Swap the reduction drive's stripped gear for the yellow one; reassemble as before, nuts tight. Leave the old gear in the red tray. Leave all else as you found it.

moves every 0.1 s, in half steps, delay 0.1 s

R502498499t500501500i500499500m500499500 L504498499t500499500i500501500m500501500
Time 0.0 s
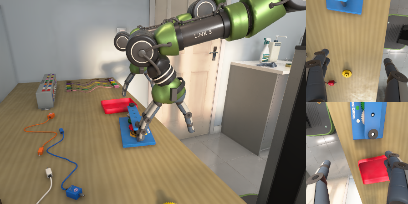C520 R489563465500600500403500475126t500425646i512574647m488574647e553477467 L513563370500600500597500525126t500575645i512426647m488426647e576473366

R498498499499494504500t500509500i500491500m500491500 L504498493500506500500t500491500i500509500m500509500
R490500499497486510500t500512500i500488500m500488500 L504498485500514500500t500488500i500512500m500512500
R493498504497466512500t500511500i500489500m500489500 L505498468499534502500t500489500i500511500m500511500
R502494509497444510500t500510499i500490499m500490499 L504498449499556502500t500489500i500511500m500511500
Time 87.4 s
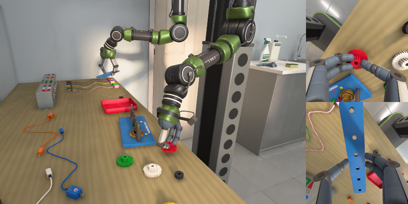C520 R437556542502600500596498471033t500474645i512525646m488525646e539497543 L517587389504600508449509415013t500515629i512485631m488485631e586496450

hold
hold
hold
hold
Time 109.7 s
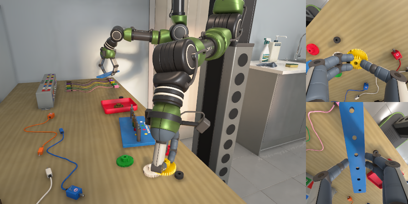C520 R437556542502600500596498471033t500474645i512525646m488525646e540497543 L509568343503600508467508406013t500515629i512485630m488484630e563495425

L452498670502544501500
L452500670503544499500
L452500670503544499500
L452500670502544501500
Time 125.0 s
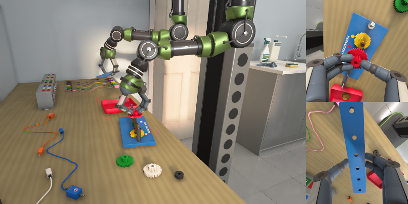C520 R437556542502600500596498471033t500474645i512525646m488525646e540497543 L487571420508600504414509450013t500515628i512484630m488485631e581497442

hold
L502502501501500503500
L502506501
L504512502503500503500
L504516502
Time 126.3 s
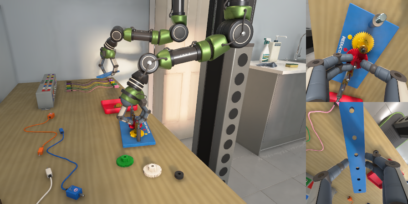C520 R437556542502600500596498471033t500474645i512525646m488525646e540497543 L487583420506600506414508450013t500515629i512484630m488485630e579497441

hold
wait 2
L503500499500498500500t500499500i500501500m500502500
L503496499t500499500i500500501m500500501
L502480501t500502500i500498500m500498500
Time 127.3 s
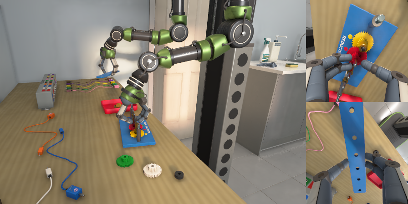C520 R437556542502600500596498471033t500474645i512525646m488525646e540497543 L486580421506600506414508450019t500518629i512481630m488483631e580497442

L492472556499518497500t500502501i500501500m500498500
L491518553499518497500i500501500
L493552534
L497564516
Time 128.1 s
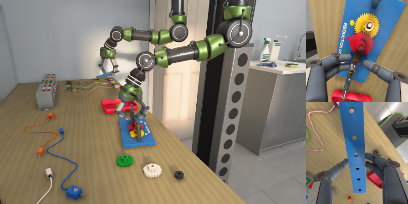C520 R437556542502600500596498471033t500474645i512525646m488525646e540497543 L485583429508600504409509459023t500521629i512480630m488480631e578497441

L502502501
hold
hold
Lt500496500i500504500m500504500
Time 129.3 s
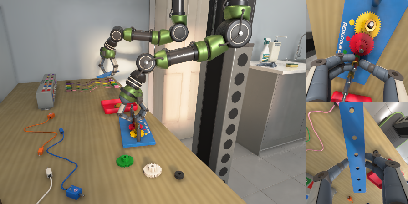C520 R437556542502600500596498471033t500474645i512525646m488525646e540497543 L485583429508600504409509459006t500512630i512488631m488489631e578497441

Lt500497497i500501498m500502498
L503496499t500496498i500500499
L501484498i500501499m500502499
L503466499
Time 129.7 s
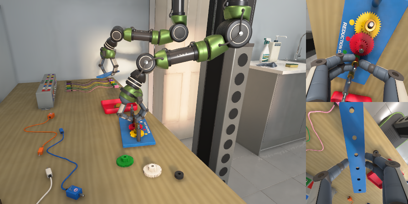C520 R437556542502600500596498471033t500474645i512525646m488525646e540497543 L485583429508600504409509459005t500511629i512488630m488490630e578497441

L502450501i500502499
L503440499
L504436495500498500500
L507438485500496500500
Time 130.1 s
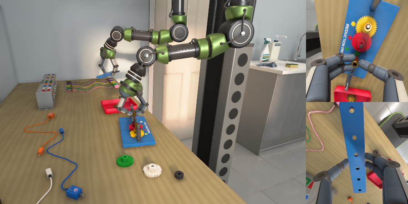C520 R437556542502600500596498471033t500474645i512525646m488525646e540497543 L485576429508600504409509459005t500511629i512488630m488490630e580497441

L510454465500488500500
L514476447500484500500
L513504449500484500500
L511524461500488500500
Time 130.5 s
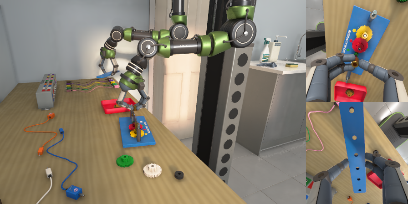C520 R437556542502600499596498471033t500474645i512525646m488525646e539497543 L486569423507600505412509452005t500511629i512488630m488490630e582497442

L507524479
hold
L503506497498498499500
hold
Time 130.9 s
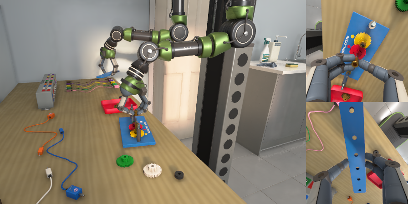C520 R437556542502600500596498471033t500474645i512525646m488525646e540497543 L487573420507600505414509450005t500511629i512488630m488490630e581497442

hold
hold
L500502500499500497500
L500504500
L500508500498502495500
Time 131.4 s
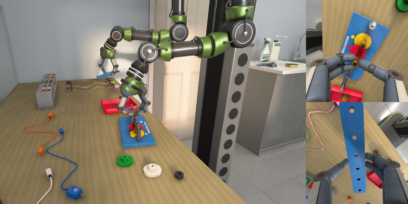C520 R437556542502600500596498471033t500474645i512525646m488525646e540497543 L487573420508600504414509449005t500511629i512488630m488490630e581497442

L500510500
L500514500
L502516501
L502524501
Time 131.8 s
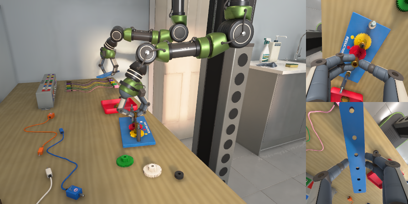C520 R437556542502600500596498471033t500474645i512525646m488525646e540497543 L487574420510599503414511450005t500511629i512488630m488490630e579497441

L502532501
L502532501
L502528501
hold
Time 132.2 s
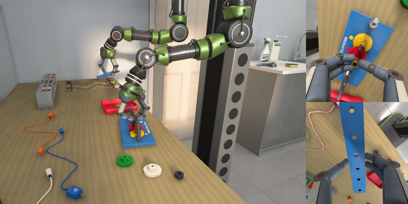C520 R437556542502600500596498471033t500474645i512525646m488525646e540497543 L487579420511599503414511450005t500511629i512488630m488490630e577497441

hold
hold
hold
L503500499500498500500
L503496499500496500500t500499500i500501500m500501500
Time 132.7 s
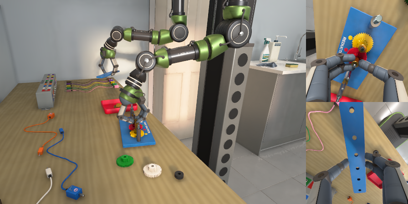C520 R437556542502600500596498471033t500474645i512525646m488525646e540497543 L487581420510599503414511450005t500511629i512488630m488490630e577497441

L503482499500498500500t500501500i500499500m500499500
L501462498t500502500i500498500m500498500
L501440489500500500500t500504500i500496500m500496500
L498428471500494500500t500505500i500495500m500495500
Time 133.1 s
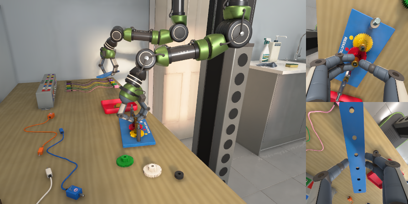C520 R437556542502600500596498471033t500474645i512525646m488525646e540497543 L487577420510599503415511449010t500513629i512486630m488487631e578497441

L495440434500484500500t500509500i500492500m500490499
L493462396501474503500i500494500m500492499
L491484363501466503500m500495500
L488494345501462503500
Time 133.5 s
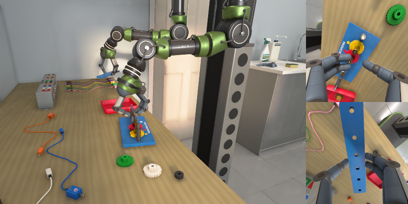C520 R437556542502600499596498471033t500474645i512525646m488525646e539497543 L485569407509599505421510440026t500522629i512479631m488478630e575497441

L490498337499460502500t500501500
L491504339498462504500
L492530364498468504500
L494558398498474504500
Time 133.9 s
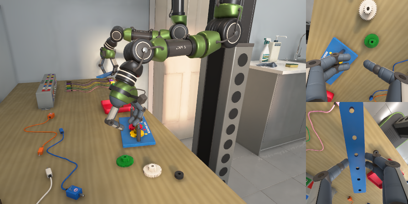C520 R437556542502600500596498471033t500474645i512525646m488525646e540497543 L483570385507600507433510427027t500522629i512478631m488478631e567497437

L497570439
L501566470
L501544489
hold
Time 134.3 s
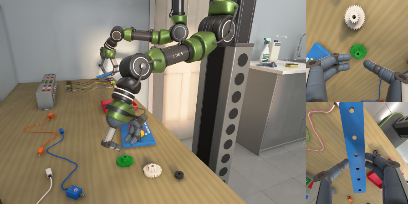C520 R437556542502600500596498471033t500474645i512525646m488525646e540497543 L483581374505600508440509421027t500522629i512478631m488478631e558495430

L502508501
hold
hold
L502508501
L500520500
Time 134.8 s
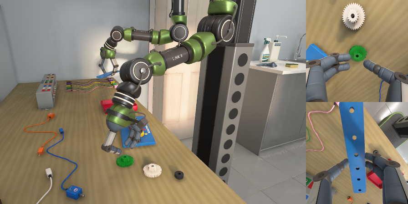C520 R437556542502600500596498471033t500474645i512525646m488525646e540497543 L483582374505600507440509421027t500522629i512478631m488478631e558495430

L500532500
L500540500
L502538501
L502532501
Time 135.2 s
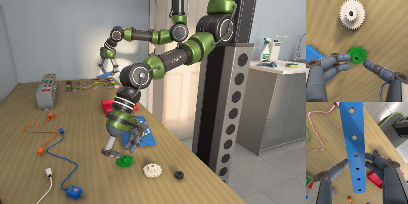C520 R437556542502600500596498471033t500474645i512525646m488525646e540497543 L482587374505600507440509421027t500522629i512478631m488478631e556494428

L502520501
hold
hold
hold
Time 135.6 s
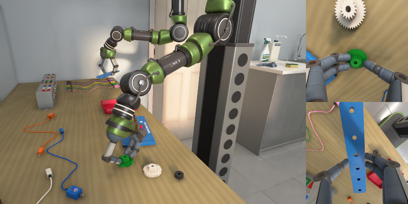C520 R437556542502600500596498471033t500474645i512525646m488525646e540497543 L482590374505600507440508421027t500522629i512478631m488478631e554494427

Lt500501501
hold
Lt500497501i500504500m500504500
Lt500496501i500505500m500505500
Lt500496500i500505500m500505500
Lt500495500i500501500m500505500
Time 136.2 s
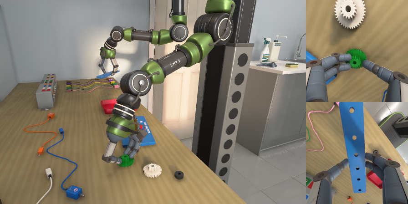C520 R437556542502600500596498471033t500474645i512525646m488525646e540497543 L482590374505600507440508421020t500519629i512481631m488481631e555494427

Lt500496500i500499500m500499500
Lt500496501
Lt500501500i500501499m500501499
Lt500500499i500504499m500505498
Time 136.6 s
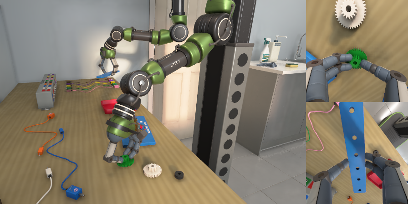C520 R437556542502600500596498471033t500474645i512525646m488525646e540497543 L482590374505600507440508421016t500514629i512481631m488481631e555494427

Lt500498498i500505498m500507498
Lt500498499i500503499m500504499
L502496501
L502480501t500497499
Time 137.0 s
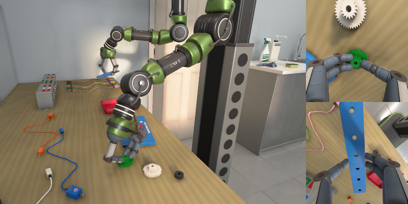C520 R437556542502600500596498471033t500474645i512525646m488525646e540497543 L482590374505600507440508421014t500515628i512484630m488485630e555494427

L502460501m500503499
L502430501
L501406503
Ri500485496m500482493 L503394517500504500500
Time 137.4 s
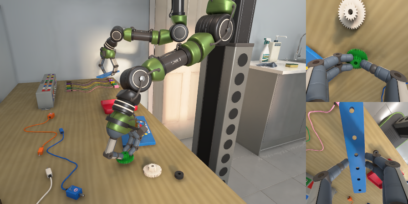C520 R437556542502600500596498471033t500474645i512525646m488525646e540497543 L482586374505600507440508421013t500515628i512484630m488485630e557495429

L503396537500510500500i500503500
L506422578501520498500t500496498i500503499m500504498
L506450615501530498500
L507476647501538498500
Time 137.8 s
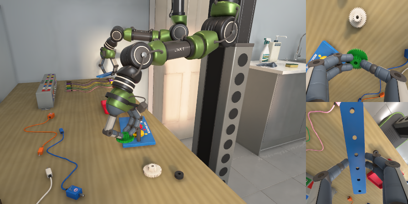C520 R437556542502600500596498471033t500474645i512525646m488525646e540497543 L483570379505600506436508423013t500515628i512484630m488485630e563496434

L508490663500542500500m500505498
L509496670500544500500t500496498
L510498668502544501500
L510502655502540501500
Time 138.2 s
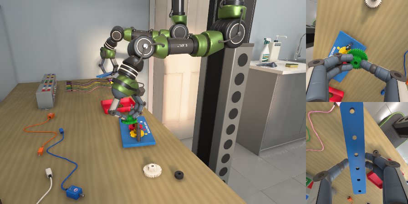C520 R437556542502600500596498471033t500474645i512525646m488525646e540497543 L483567402507600504422508438013t500514628i512484630m488485630e574497440

L508508634502534501500
L507518600502526501500
L505526566
L504524535502510501500
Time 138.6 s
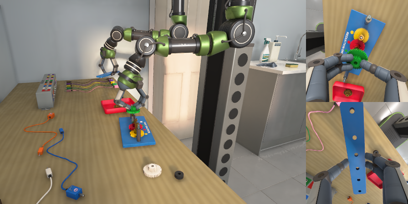C520 R437556542502600500596498471033t500474645i512525646m488525646e539497543 L485569426508600503410508456013t500514628i512484630m488485630e581497441

L501514516
hold
hold
hold
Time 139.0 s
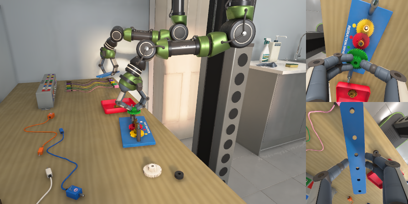C520 R437556542502600500596498471033t500474645i512525646m488525646e539497543 L485571429508600503409508459013t500514628i512484630m488485630e581497441

L502502501503500499500
L502506501505498498500
L502510501
L503514499
L503518499503500499500
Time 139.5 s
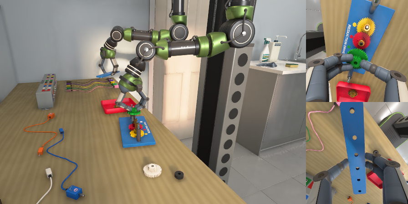C520 R437556542502600500596498471033t500474645i512525646m488525646e540497543 L485572429509599505410510459013t500514628i512484630m488485630e580497441

L504524500
L504534502
L502542501
L502542501
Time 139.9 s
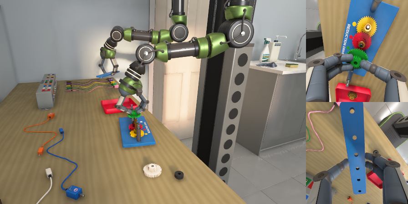C520 R437556542502600500596498471033t500474645i512525646m488525646e540497543 L485576429509599506410511459013t500514628i512484630m488485630e579497441

L502534501
L503520499
hold
hold
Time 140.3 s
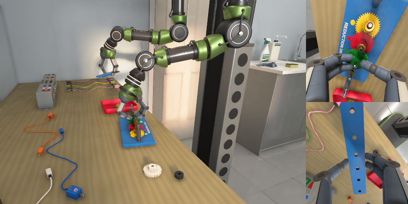C520 R437556542502600500596498471033t500474645i512525646m488525646e540497543 L485582429509599506410511459013t500514628i512484630m488485630e577497441

hold
Lt500497499m500503499
L502498501500498500500t500499500i500501500m500501500
L502484501t500501500i500499500m500499500
L502468501500500500500t500502500i500498500m500498500
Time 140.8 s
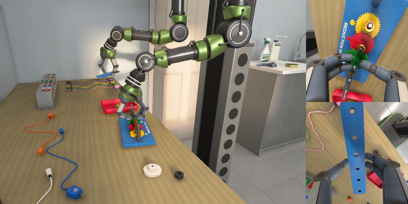C520 R437556542502600500596498471033t500474645i512525646m488525646e540497543 L485582429509599506410511458013t500515629i512484631m488485631e577497441

L499446506t500503500i500496500m500496500
L498434514497502501500t500503500
L494448537497504501500t500503500i500498500
L492476556495506502500
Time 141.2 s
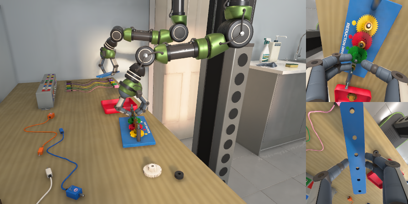C520 R437556542502600500596498471033t500474645i512525646m488525646e540497543 L484574430509599506409510459020t500518629i512480631m488481631e580497441

L491516553t500502501
L494546537
L499554517
L502548505t500501500
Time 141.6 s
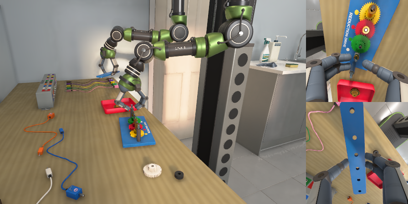C520 R437556542502600500596498471033t500474645i512525646m488525646e539497543 L483576437508600503408509461023t500520629i512480631m488480631e578497441

L502530501
hold
hold
hold
